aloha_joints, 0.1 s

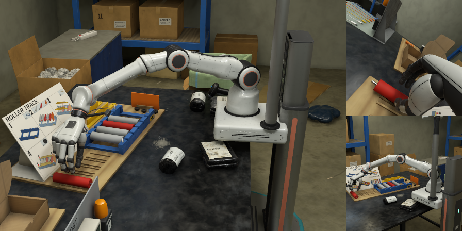R joints -26 65 48 39 58 -101, 725 503 90, 1 20 -98, 16 97 20, 40, tips 22 36 176, 33 97 178, 9 98 178, -14 57 94, -30 56 84. Torso joints 521. Base. Camera 150 1877 977, 12 -90 -42, -99 -13 0
[-0.449, 1.138, 0.834, 0.684, 1.014, -1.757, 0.30, 0.022, 0.036, 0.176, 0.033, 0.097, 0.178, 0.009, 0.098, 0.178, -0.014, 0.057, 0.094, -0.030, 0.056, 0.084, 0.521, 0.000, 0.000, 0.000]

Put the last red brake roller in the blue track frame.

[-0.460, 1.167, 0.810, 0.712, 0.981, -1.759, 0.30, 0.021, 0.036, 0.176, 0.033, 0.097, 0.178, 0.009, 0.097, 0.178, -0.014, 0.057, 0.094, -0.030, 0.056, 0.084, 0.521, 0.000, 0.000, 0.000]
